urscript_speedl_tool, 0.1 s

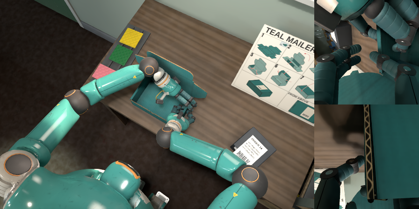R 40 1010 293, 33 72 61, -88 0 47, 6, tips 0 -11 144, 12 13 146, -12 11 145. L 54 948 299, 64 62 -45, -42 77 47, 14, tips 0 14 143, 12 -17 147, -12 -18 147. Base. Camera 1042, -8 95 31, 100 8 0

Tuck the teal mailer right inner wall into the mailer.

speedl(in_tool([0.000, 0.000, 0.000, 0.00, 0.00, 0.00]), a=5) # right
rq_move(255) # right
set_thumb([0.000, -0.020, 0.010]) # right
set_index([0.000, 0.005, 0.011]) # right
set_middle([0.000, 0.050, 0.020]) # right
speedl(in_tool([-0.007, -0.058, -0.046, 0.00, 0.00, 0.00]), a=5) # left
rq_move(180) # left
set_thumb([0.000, 0.023, 0.011]) # left
set_index([0.000, 0.000, 0.000]) # left
set_middle([0.000, 0.000, 0.000]) # left
set_base([0.000, 0.000, 0.00])
